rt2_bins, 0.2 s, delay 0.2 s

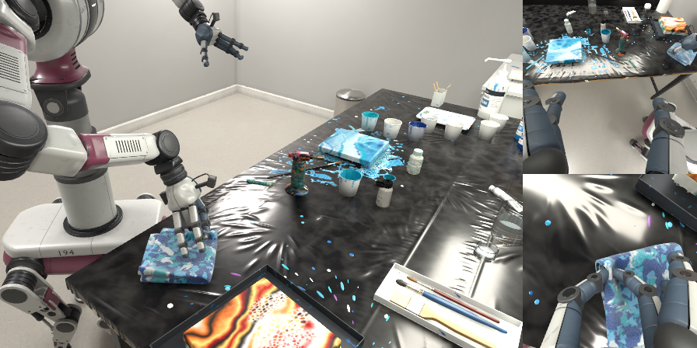R 436 -390 796, 41 -26 -88, -29 -95 14, 0, tips 0 -9 146, 23 87 141, 0 9 147, -23 85 142. L 510 242 1059, 45 -65 -61, -82 -57 0, 126, tips 0 76 145, 23 -103 129, 0 -74 147, -23 -103 129. Camera 471 -1117 1396, 12 85 -51, 99 -12 3

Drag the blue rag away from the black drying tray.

0 148 149 128 128 129 143 255 128 128 128 128 125 129 128 128 128 128 126 129 128 128 128 128 128 128 0 128 128 128 128 128 128 128 128 128 128 128 128
